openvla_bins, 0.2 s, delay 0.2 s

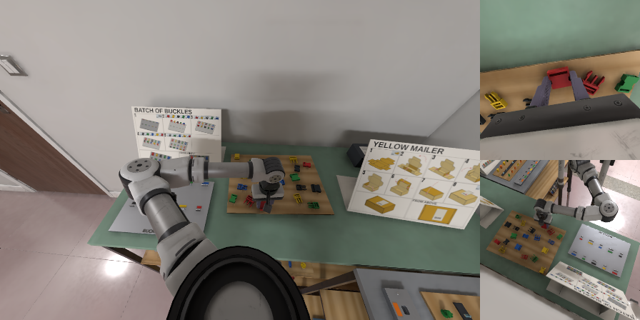R 100 184 662, -1 69 73, -100 4 -5, 37. Base. Camera 634, 0 -69 -73

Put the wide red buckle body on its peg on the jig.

101 115 123 129 102 100 0 128 128 128
